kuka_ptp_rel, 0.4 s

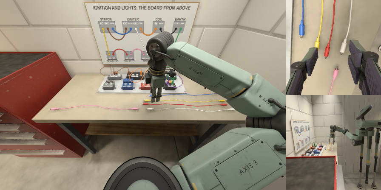R joints 75 106 -61 122 -67 100 132, 602 -56 106, 14 0 -99, -97 -20 -14, 50. Torso joints 486. Base. Head 0 43. Camera 239 0 441, 73 0 -68, 0 -100 0

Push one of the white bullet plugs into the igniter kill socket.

PTP_REL {A1 -0.70, A2 1.15, A3 -4.96, A4 -0.66, A5 4.08, A6 0.22, A7 9.59}
